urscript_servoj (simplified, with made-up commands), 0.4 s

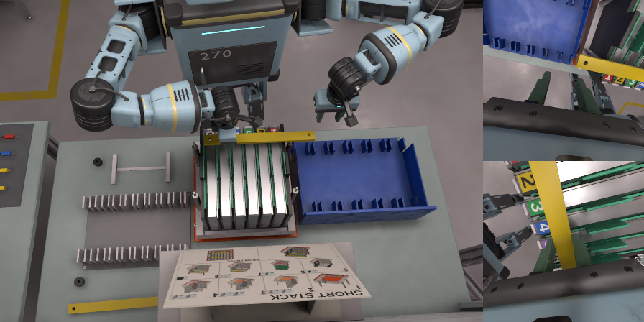R joints 114 23 -104 122 98 -73 12, 316 -44 1053, 0 5 -100, 100 -10 0, 30. L joints 130 58 -110 130 106 -85 62, 326 246 1123, 0 0 -100, -11 -99 0, 44. Torso joints 513. Base. Camera 811 -94 2119, -36 6 -93, 15 99 1
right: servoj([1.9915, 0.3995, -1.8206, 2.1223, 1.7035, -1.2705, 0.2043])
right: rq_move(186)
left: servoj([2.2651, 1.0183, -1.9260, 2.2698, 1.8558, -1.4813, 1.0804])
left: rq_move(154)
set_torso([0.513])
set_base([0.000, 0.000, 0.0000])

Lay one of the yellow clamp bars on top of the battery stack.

right: servoj([2.0104, 0.5551, -1.8574, 2.2255, 1.6855, -1.2642, 0.1503])
right: rq_move(255)
left: servoj([2.2634, 1.0189, -1.9274, 2.2693, 1.8547, -1.4811, 1.0793])
